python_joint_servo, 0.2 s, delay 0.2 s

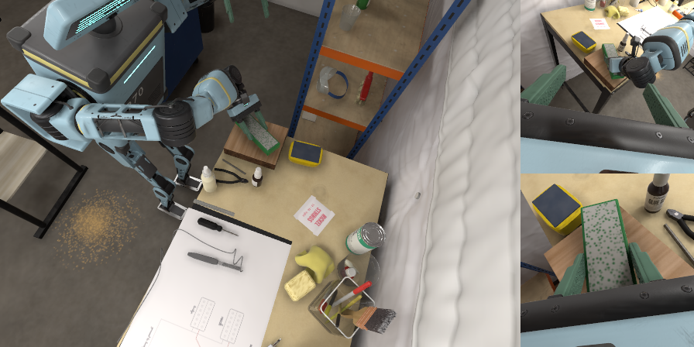R joints 114 -11 -110 87 -121 98 125, 504 53 78, 69 -35 -63, -45 -89 1, 60. L joints 35 73 26 130 -67 76 1, 359 303 326, 56 -67 -49, -75 -66 4, 110. Torso joints 488. Camera 682 -501 936, -11 42 -90, 93 37 6
right.servo_j([1.994, -0.184, -1.924, 1.513, -2.113, 1.712, 2.181])
right.gripper.move(0.060)
left.servo_j([0.613, 1.274, 0.455, 2.262, -1.175, 1.322, 0.014])
left.gripper.move(0.110)
torso.move(0.488)

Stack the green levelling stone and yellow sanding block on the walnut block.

right.servo_j([1.965, -0.188, -1.948, 1.504, -2.136, 1.697, 2.195])
right.gripper.move(0.050)
